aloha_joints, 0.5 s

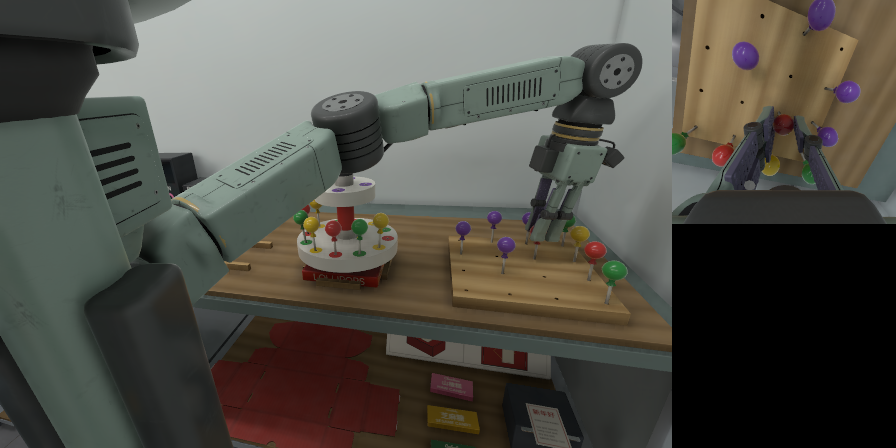R joints 31 108 94 54 77 105 -4, 577 -526 94, 6 13 -99, 98 16 8, 25. Torso joints 607. Base. Camera 6 -255 335, 92 14 -38, 12 -99 -6
[0.545, 1.893, 1.637, 0.934, 1.343, 1.836, -0.069, 0.21, 0.607, 0.000, 0.000, 0.000]

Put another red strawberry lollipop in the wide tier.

[0.551, 1.922, 1.630, 0.913, 1.336, 1.865, -0.065, 0.17, 0.607, 0.000, 0.000, 0.000]
